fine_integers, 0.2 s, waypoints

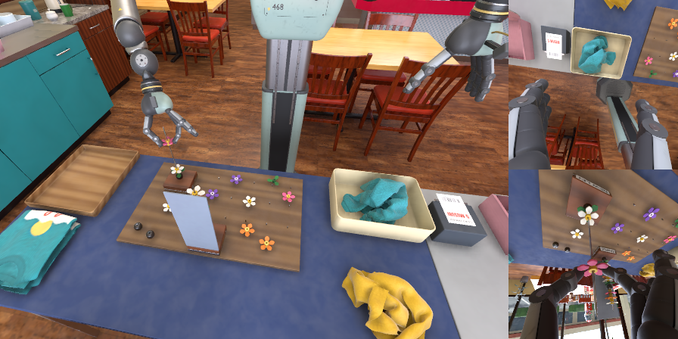R 480 -376 229, 50 25 -83, -40 91 4, 26, tips 0 -23 145, 23 90 139, 0 21 146, -23 91 139. L 468 354 439, 0 0 -100, 0 -100 0, 126, tips 0 76 145, 23 -74 147, 0 -74 147, -23 -74 147. Base. Camera 1045 -38 718, -69 -7 -72, -10 99 0
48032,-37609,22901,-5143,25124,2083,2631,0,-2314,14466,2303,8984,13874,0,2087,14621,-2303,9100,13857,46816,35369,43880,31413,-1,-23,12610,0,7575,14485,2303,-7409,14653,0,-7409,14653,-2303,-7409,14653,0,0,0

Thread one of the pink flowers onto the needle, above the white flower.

47930,-37701,18702,-4809,25186,1993,1112,0,-1985,14376,2303,8996,13865,0,1643,14486,-2303,9509,13530,46817,35368,43873,31408,-1,-27,12610,0,7575,14485,2303,-7410,14652,0,-7410,14652,-2303,-7410,14652,-2,9,2
